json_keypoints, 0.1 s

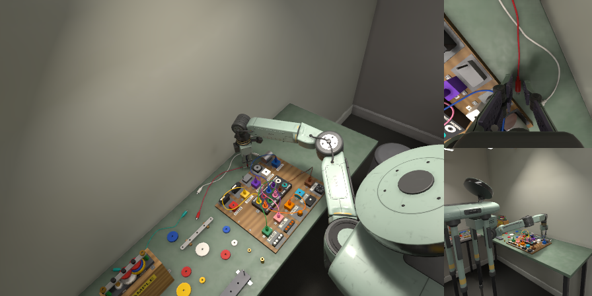R 796 -194 37, 0 0 -100, 83 -56 0, 21. Base. Camera 157 438 1129, 53 -42 -73, -72 -68 -14
{"arm": {"points": [796.2, -193.9, 157.1, 778.8, -183.2, 37.1, 812.5, -205.8, 37.0]}, "base": [0.0, 0.0, 0.000]}

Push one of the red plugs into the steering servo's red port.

{"arm": {"points": [796.0, -193.9, 140.1, 778.8, -183.2, 20.1, 812.5, -205.8, 20.1]}, "base": [-0.1, 0.0, 0.000]}
